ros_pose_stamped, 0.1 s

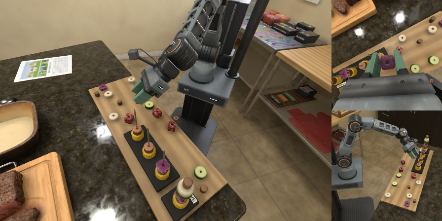R 588 -92 194, 48 -53 -70, -74 -67 0, 34. Base. Camera 908 151 552, -62 -27 -74, -45 89 5
pose: {position: {x: 0.5880, y: -0.0921, z: 0.1940}, orientation: {x: 0.842, y: -0.376, z: 0.354, w: 0.159}}
gripper: {position: 0.0344}
base: {forward: 0.0000, left: 0.0000, turn_left: 0.000}

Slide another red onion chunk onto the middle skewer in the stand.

pose: {position: {x: 0.6140, y: -0.0433, z: 0.2119}, orientation: {x: 0.870, y: -0.305, z: 0.366, w: 0.129}}
gripper: {position: 0.0317}
